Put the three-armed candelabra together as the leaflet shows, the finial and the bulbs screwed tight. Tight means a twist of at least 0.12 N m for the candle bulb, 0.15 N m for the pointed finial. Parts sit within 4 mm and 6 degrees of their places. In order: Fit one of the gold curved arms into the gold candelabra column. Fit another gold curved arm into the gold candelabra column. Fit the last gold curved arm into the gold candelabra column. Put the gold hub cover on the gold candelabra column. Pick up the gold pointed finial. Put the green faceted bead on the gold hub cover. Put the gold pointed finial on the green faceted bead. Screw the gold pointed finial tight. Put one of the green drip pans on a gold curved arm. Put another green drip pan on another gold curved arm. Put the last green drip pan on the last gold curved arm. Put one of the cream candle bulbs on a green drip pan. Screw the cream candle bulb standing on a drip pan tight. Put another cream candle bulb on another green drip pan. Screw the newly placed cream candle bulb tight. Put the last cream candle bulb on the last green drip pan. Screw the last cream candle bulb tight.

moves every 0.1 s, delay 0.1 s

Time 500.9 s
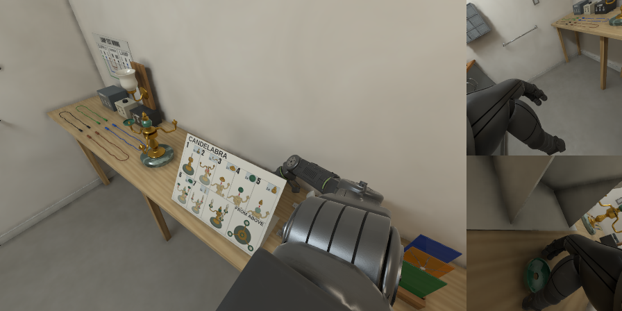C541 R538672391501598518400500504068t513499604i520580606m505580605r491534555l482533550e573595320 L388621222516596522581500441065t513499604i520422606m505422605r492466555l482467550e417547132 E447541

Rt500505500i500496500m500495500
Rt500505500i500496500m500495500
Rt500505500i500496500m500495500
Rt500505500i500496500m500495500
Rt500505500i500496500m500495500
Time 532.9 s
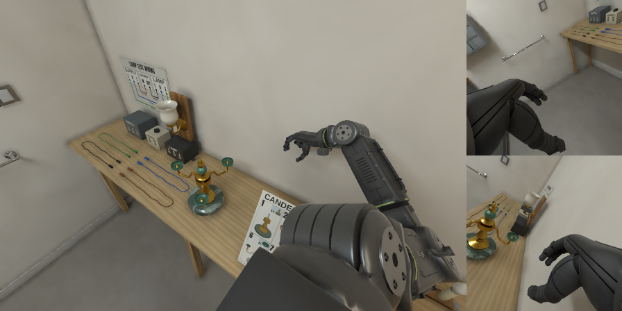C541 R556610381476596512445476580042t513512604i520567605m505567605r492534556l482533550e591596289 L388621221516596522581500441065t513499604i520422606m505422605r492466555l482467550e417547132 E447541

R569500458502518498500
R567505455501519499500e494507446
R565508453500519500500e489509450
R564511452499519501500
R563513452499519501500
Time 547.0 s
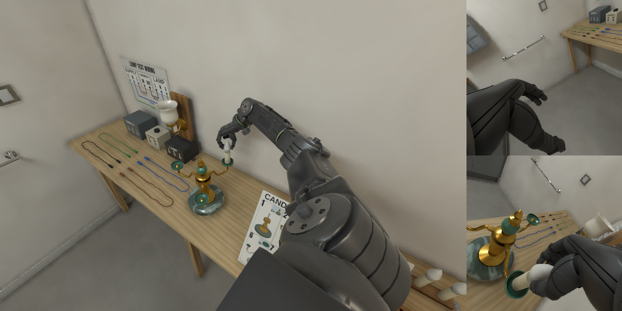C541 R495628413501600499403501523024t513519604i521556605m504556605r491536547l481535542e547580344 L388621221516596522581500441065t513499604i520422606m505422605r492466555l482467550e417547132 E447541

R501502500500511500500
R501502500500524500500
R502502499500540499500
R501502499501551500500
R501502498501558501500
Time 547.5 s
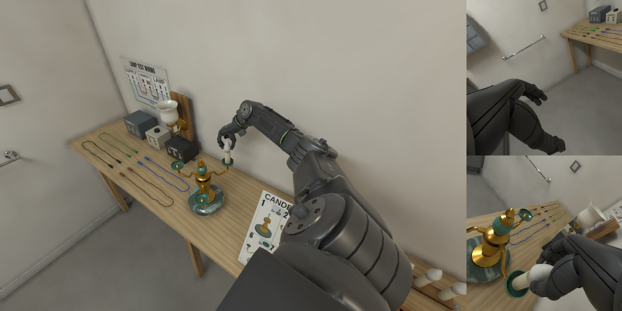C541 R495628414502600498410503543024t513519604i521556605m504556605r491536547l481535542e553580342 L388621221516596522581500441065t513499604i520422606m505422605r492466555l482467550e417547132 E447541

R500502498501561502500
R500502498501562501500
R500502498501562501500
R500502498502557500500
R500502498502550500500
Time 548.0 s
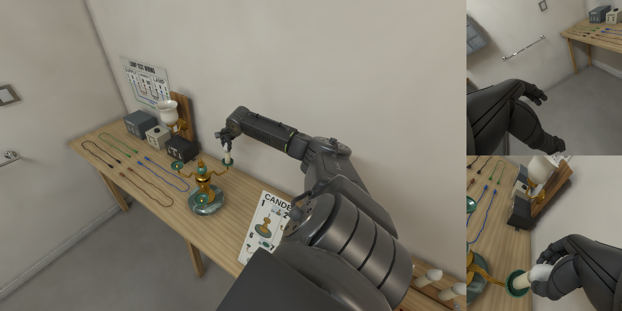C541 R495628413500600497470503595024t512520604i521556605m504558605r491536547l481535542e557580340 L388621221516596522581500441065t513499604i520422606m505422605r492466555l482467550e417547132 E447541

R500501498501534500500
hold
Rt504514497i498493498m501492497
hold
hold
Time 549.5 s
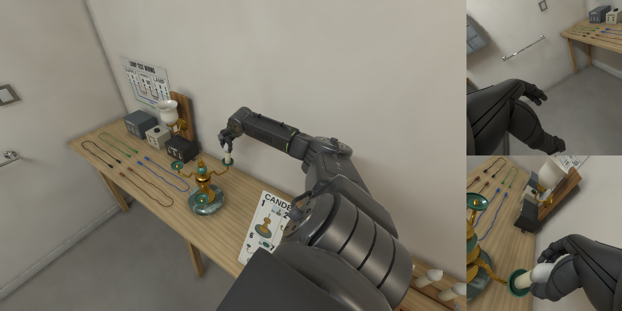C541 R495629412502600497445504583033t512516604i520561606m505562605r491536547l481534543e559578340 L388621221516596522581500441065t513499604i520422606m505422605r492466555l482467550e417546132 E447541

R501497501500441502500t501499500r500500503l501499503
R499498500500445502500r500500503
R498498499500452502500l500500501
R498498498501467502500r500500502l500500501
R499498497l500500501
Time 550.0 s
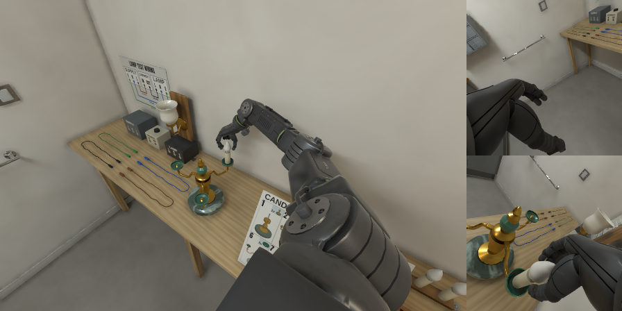C541 R496629413502600498402502520038t513514604i520564606m505565605r491535553l482533548e546579344 L388621221516596522581500441065t513499604i520422606m505422605r492466555l482467550e417546131 E447541

Rl500500501
R501499498500498499500r500500501l501500501
Rl501500501
Rr500499501
Rl500500501
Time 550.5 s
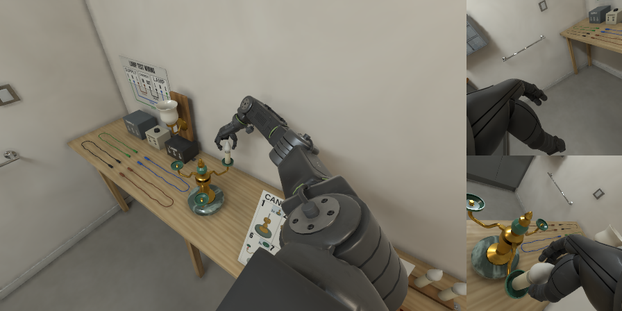C541 R495628413501600499400501504038t513514604i520564606m505565605r491535554l482533549e540578345 L388621221516596522581500441065t513499604i520422606m505422605r492466555l482467550e417546132 E447541

hold
R501499498t500505500i500494500m500495500
hold
Ri500494500m500495500
Rt500499500i500494500m500495500
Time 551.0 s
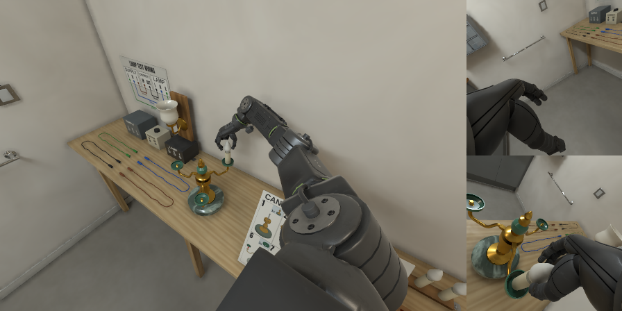C541 R495628413502600499400502504032t513516604i520560606m505561605r491534555l482533550e540578345 L388621221516596522581500441065t513499604i520422606m505422605r492466555l482467550e417546132 E447541

R500499498500501500500i500494500m500495500
Ri500494500m500495500
R501499499500508500500i499500500m500495500
R502499499501519500500m500494500
R503499499501536500500t501506500i499496499m500498499
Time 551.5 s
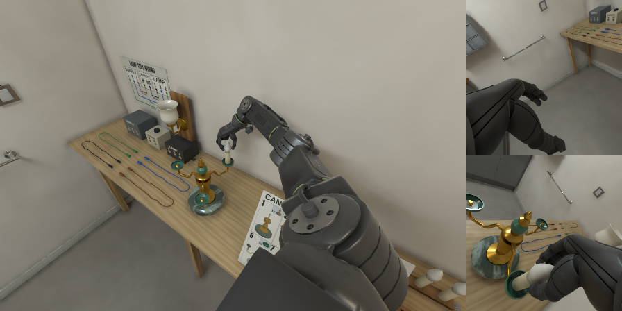C541 R495628413502600499400502507027t512515604i520555606m505555606r491534555l482533550e541578345 L388621221516596522581500441065t513499604i520422606m505422605r492466555l482467550e418546131 E447541

R503499498501551500500t501511498i499492498m500496497r500500498l500500498
R501498497501562501500t501516497i499489497m499494496l501500498e546489490
R499498496501567502500i499489497m499492497r500500497
R498498496502569503500i498488497m499492497l501501498
R498498497502569502500r500500498l501500498
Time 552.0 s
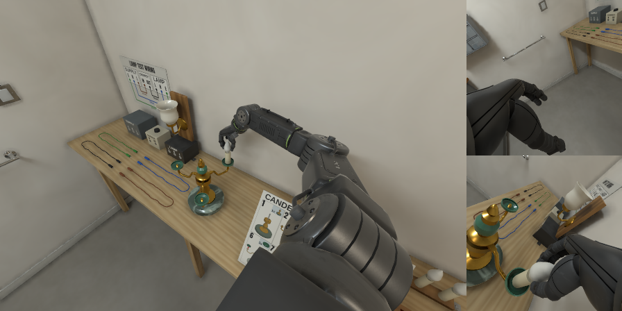C541 R496629413503600498427504568023t512519604i520555606m505555605r491534553l482533548e558577341 L388621221516596522581500441065t513499604i520422606m505422605r492466555l482467550e417546131 E447541

R498498498503567502500t504512498r500500498l500500498
R498497498503562501500r500500498l500500498
R498497498503548500500
R498497497502530500500t505513497r500500498l500500498
hold
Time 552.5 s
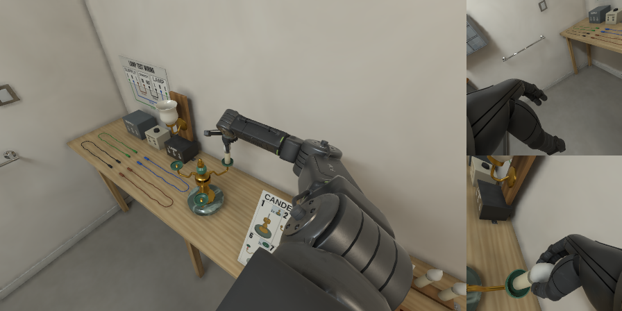C541 R495629413499600498505502600023t510518604i520554606m505554605r491534550l482533545e553582340 L388621221516596522581500441065t513499604i520422606m505422605r492466555l482467550e417546131 E447541

hold
Rt506513497r500501498l500501499
hold
R498497497500499500500t505510498i499492497m500494498
R498497498500494500500t501503499i500497499m500498499r500500501l500499500
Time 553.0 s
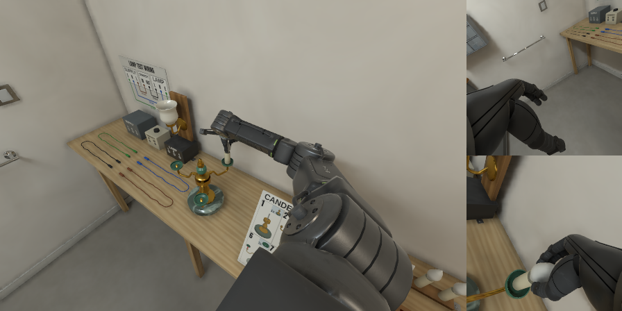C541 R495629413499600499518501598023t511519604i520554606m505554605r492534548l482534544e550583340 L388620221516596522581500441065t513499604i520422606m505422605r492466555l482467550e417546131 E447541

R498497498500487500500t499499500i500501500m500501500
R498498498500472500500t499499500m500501500r500499501
R499498498500457500500t500498500i500502500m500502500
R501498498500446500500t500498500i500502500
R502498498500442500500t501495500i500507500m500506499r500500501l501500501
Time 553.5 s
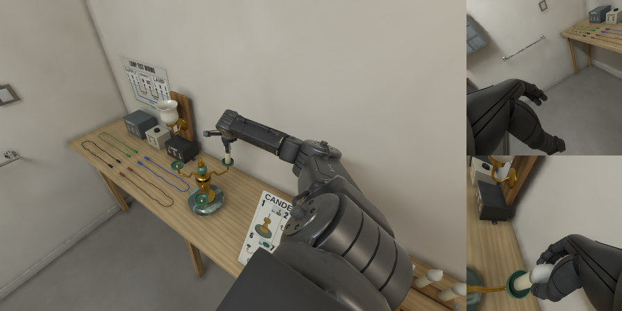C541 R495629413500600498492502600027t510517604i520556606m504558606r492534549l481533544e555581340 L388621221516596522581500441065t513499604i520422606m505422605r492466555l482467550e418546131 E447541

R502498500500441501500i500509499m501508499r500500503l501500503
R502497501500440501500t502498500
R501498502500440501500t502501500i500503499m501503500r500499503l500500504
R500498501500441502500r500500502
R499498500500445502500m500499500r500500502l500500503
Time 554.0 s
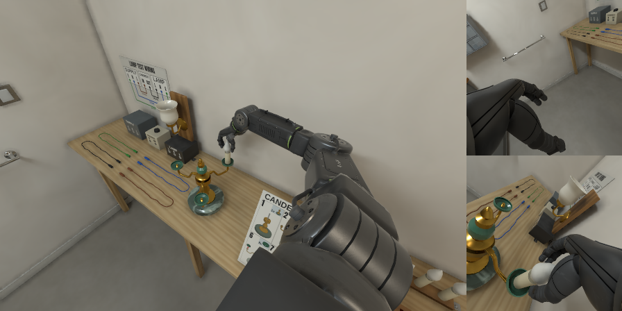C541 R496629413503600498422504562039t512513604i520565605m505566605r492533552l482533547e557577341 L388621221516596522581500441065t513499604i520422606m505422605r492466555l482467550e417546132 E447541

R499498499500452502500
R499498498501467501500r500500502
R499498497
R500498497500493500500
R501498498
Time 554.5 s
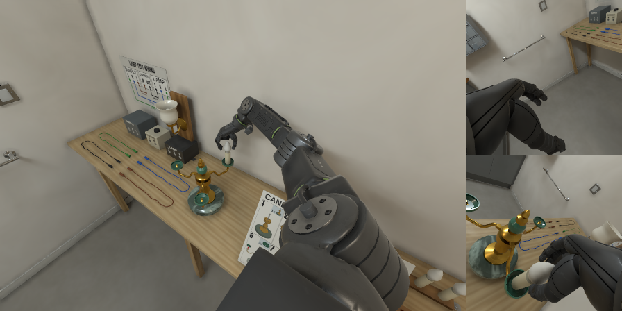C541 R495629413501600499400502508038t513514604i520565605m505565605r492533555l482533550e543578345 L388621221516596522581500441065t513499604i520422606m505422605r492466555l482467550e418546131 E447541

hold
hold
hold
Rt500504500i500496500m500495500
hold
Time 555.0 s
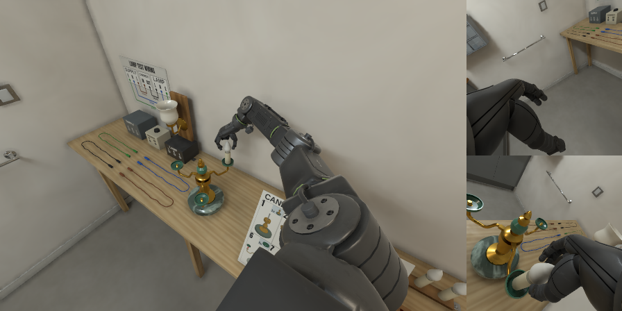C541 R495628413502600499400502507038t513514604i520565605m505565605r492533555l482533550e541578345 L388621221516596522581500441065t513499604i520422606m505422605r492466555l482467550e417546132 E447541

Rt500504500i500496500m500495500
Rt500499500i500496500m500495500
R500499499500501500500i500496500m500495500
R500499499500503500500i500496500m500495500
R501499499501514500500i500496500m500495500
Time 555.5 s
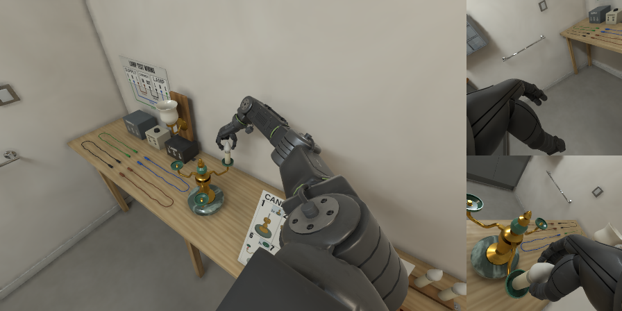C541 R495628413502600499400502507029t513516604i520558605m505557605r492533555l482533550e541578345 L388621221516596522581500441065t513499604i520422606m505422605r492466555l482467550e417546132 E447541

R502500499501527500500i500496500m500495500
R503499499501544500500i500496500m500499500
R502499498501557500500t500505500i500499500m500498499
R501499497501565501500t501511499i499497499m500496498r500501498l500500499
R499499496501568502500t501515497i498493498m499492497r500500497l501500498
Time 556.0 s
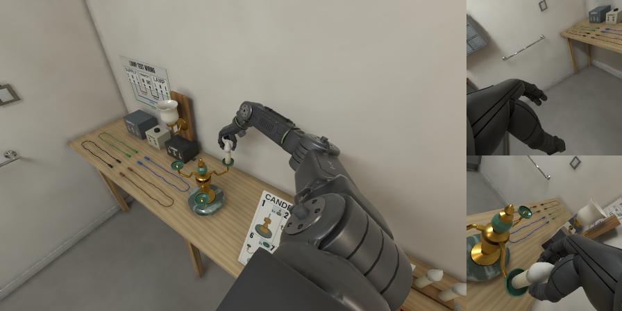C541 R496629413503600498412504547027t513515604i521556606m505555606r492533555l482533550e554578342 L388621221516596522581500441065t513499604i520422606m505422605r492466555l482467550e418546131 E447541

R498499496502569503500
R498498497503569502500t502514497i499490497m500489496r500500498l501500498
R498497498503565501500m500489496r500500498l500500498
R498497498503556500500r500500498e469518503
R498497498502539500500r500500498l500500498
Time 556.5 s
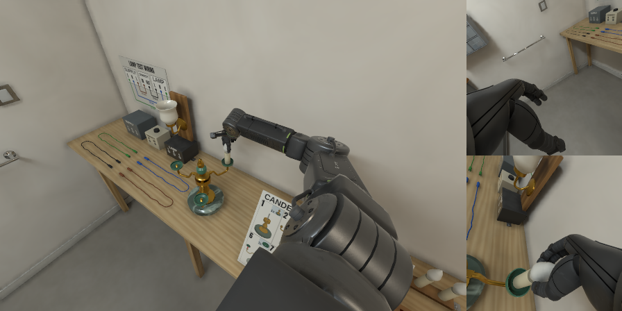C541 R495629413500600497485503599022t511519604i520555605m505554606r492533552l483533547e556579340 L388621221516596522581500441065t513499604i520422606m505422605r492466555l482467550e417546131 E447541

hold
Rt505514497i498492498r500500498l500501498
hold
hold
Rt505514497r500501499l500501499
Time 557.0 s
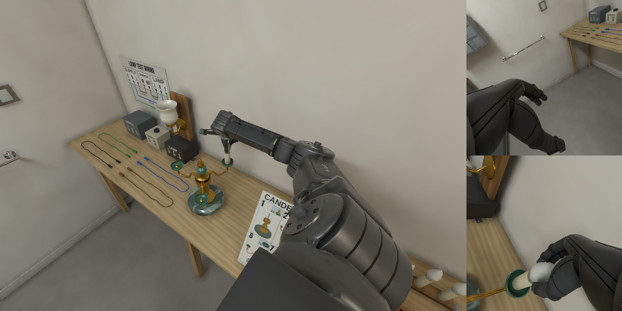C541 R495629413499600499519501598022t510519604i520555605m505554606r492533549l482534544e550583341 L388621221516596522581500441065t513499604i520422606m505422605r492466555l482467550e417547131 E447541

R498497498500497500500t503507499i500496499m500495498l500500499
R498497498500492500500t499500500i501500500m500499500r500500501l500500501
R498498498500480500500t500499500i500501500m500501500r500499501l500499501
R499498498500464500500t500498500i500501500m500501500
R499498498500451500500t501498500i499502500m500502500
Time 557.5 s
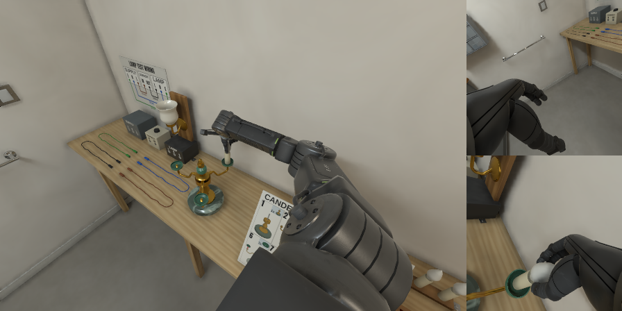C541 R495629413500600499511501599025t510518604i521556606m505556606r492533549l482534545e552582341 L388621221516596522581500441065t513499604i520422606m505422605r492466555l482467550e417547131 E447541

R500498498500443501500t500497500i500503500m500502499
R501498499500441501500t501495500i500508500m500509499r500500502l500500501
R502497500500440501500t501497500m501509498r500500503l500500503
R502497501500441501500t502499500m501506499
R502497502500440501500m501501500l500500503
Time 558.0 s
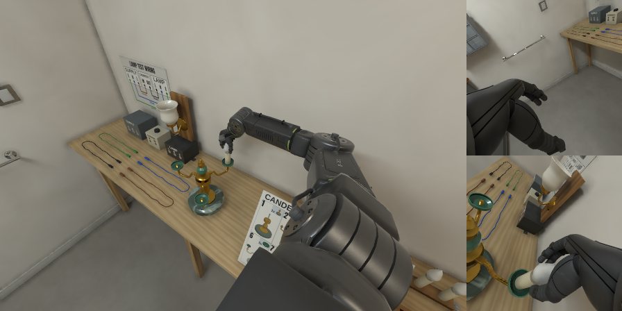C541 R495629412502600497441503581037t511513604i520563606m505564605r492533551l482533546e559576341 L388621221516596522581500441065t513499604i520422606m505422605r492466555l482467550e417547132 E447541

R500498501500443502500r500500502
R499499500500448502500
R498498498501459502500r500500502l501500501
R498498497501475501500r500501502l501499501
hold
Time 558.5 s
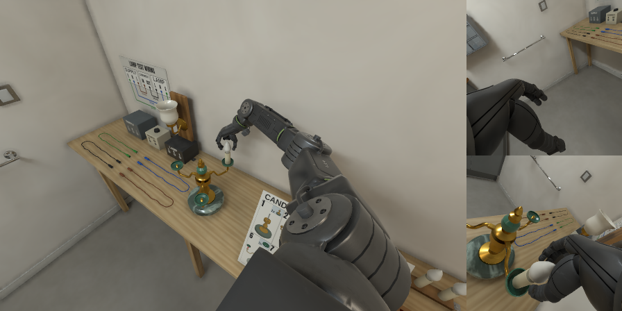C541 R496629413502600498402502519038t512514604i520565606m506565605r492533554l482533549e546578344 L388621221516596522581500441065t513499604i520422606m505422605r492466555l482467550e417547131 E447541

R501499498500496500500l500500501
hold
hold
hold
Rt500503500i500496500m500497500
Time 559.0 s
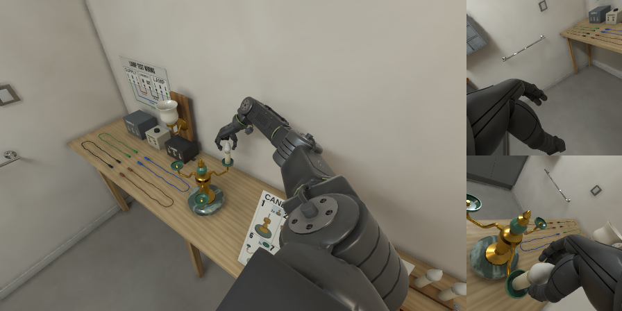C541 R495629413501600499400501509038t512514604i520565606m506565605r492534555l482533550e542578345 L388621221516596522581500441065t513499604i520422606m505422605r492466555l482467550e417547132 E447541

Rt500505500i500494500m500495500
Ri500494500m500495500
Rt500501500i500494500m500495500
R500499499501501500500t500499500i500494500m500495500
R500499499501503500500i500494500m500495500
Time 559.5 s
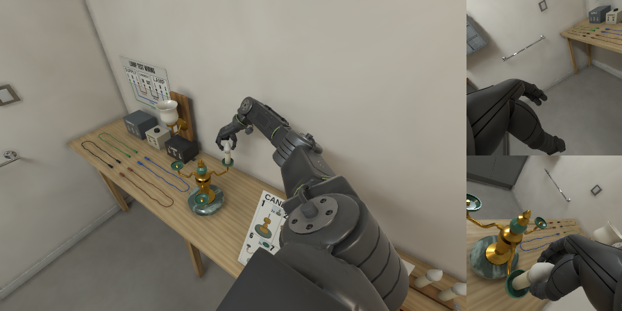C541 R495629413502600499400502509030t512517604i520559606m506560605r492534555l482533550e542578345 L388621221516596522581500441065t513499604i520422606m505422605r492466555l482467550e417547132 E447541

R501499499500514500500i500498500m500495500
R502499499500527500500m500494500
R502499499500544500500m500494500
R502499498501557500500t501506500i499494499m500498499
R500499496501565501500t501512498i499491498m499495497r500500498l500500498
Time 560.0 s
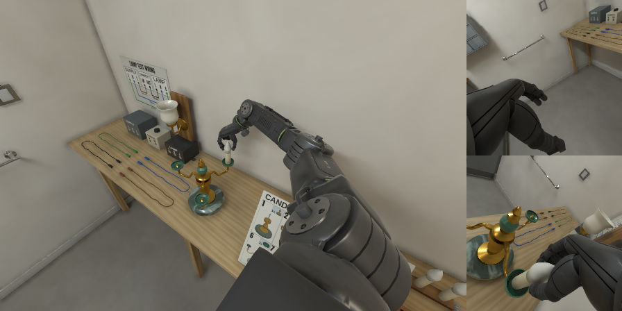C541 R496629413503600499406503533027t512515604i521556606m506554606r492534555l482533550e551579343 L388621221516596522581500441065t513499604i520422606m505422605r492466555l482467550e418546131 E447541

R499499496502568502500t501516497i498489497m499493496
R498498496502569503500t502514497r500500497l501500498
R498497498503569502500l501500498
R498497498503565501500r500500498e474518503
R498497498503557500500t505512498r500500498l500500498
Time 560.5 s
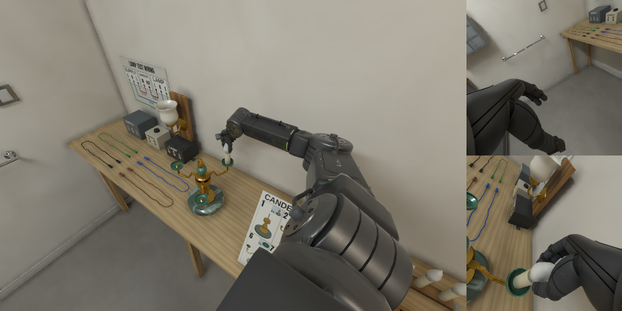C541 R496630412501600497469503595022t510519604i520554606m505554605r492534552l483533548e558577340 L388621221516596522581500441065t513499604i520422606m505422605r492466555l482467550e417547131 E447541

R498497498502539500500t505512497r499500498l500500498
hold
R498497498t506513497r500500498l500500498
hold
R498497498501501500500
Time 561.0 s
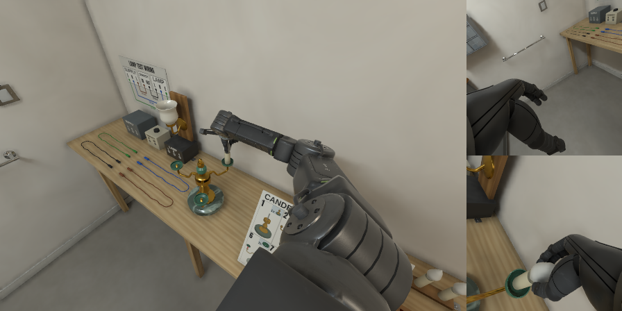C541 R496629413499600499520502598022t510519604i520554606m505554605r491534550l482533545e550582341 L388621221516596522581500441065t513499604i520422606m505422605r492466555l482467550e417546131 E447541

Ri499490497r500501498l500501499
hold
hold
R498497498500493500500t503506499i499495499m500496499
R498497498500483500500t500499500i499500500m500499500r500499501l500499500
